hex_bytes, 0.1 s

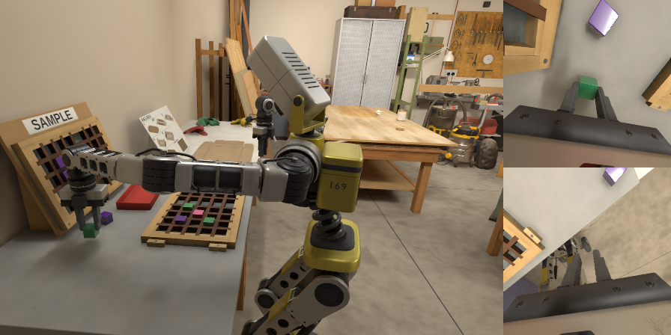R 62 405 1281, 1 100 -1, 48 0 88, 23. L -447 483 781, 0 100 0, 100 0 7, 31. Base. Camera 536, 1 35 94, 100 -3 0

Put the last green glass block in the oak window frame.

800800800800800800CA58518B477D8007FF810FF3800800800
